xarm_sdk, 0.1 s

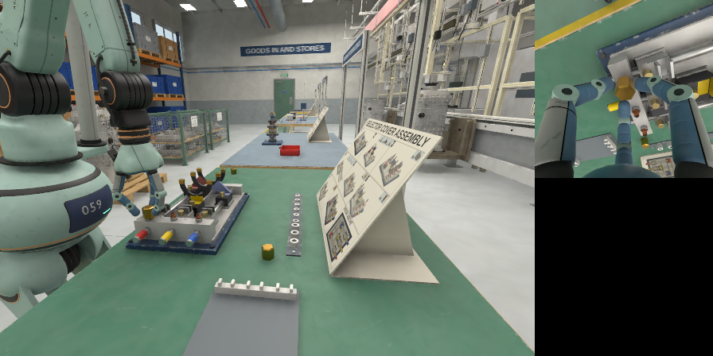R 297 -74 892, 1 1 -100, 77 64 1, 33, tips 0 -24 147, 21 12 146, -21 13 147. Base. Camera 646 -556 1120, -14 95 -29, 99 14 -2
arm.set_servo_cartesian([296.7, -74.3, 892.4, 179.4, -0.1, 129.8])
arm.set_gripper_position(195)
arm.move_thumb(0.0, -24.4, 146.8)
arm.move_index(20.7, 12.5, 146.2)
arm.move_middle(-20.9, 12.6, 146.7)
base.move(0.0, 0.0, 0.0)

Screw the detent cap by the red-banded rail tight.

arm.set_servo_cartesian([296.6, -74.4, 892.1, 179.7, 0.3, 156.3])
arm.set_gripper_position(197)
arm.move_index(20.4, 13.3, 145.6)
arm.move_middle(-21.4, 12.3, 147.2)
base.move(0.0, 0.1, 0.0)
